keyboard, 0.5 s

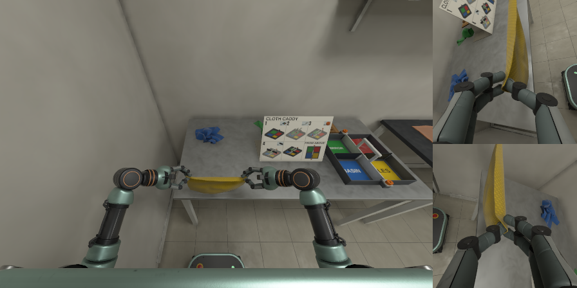R 132 577 309, -66 65 37, 0 -49 87, 0, tips 0 -5 146, 12 6 148, -12 4 147. L -130 576 311, 67 65 37, 0 49 -87, 0, tips 0 7 143, 12 -7 146, -12 -7 145. Base. Head 0 49. Camera 1610, 0 75 66, 100 0 0

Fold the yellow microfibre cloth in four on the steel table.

R> a1 r37 s35 k12 L> a1 r36 s35 k12
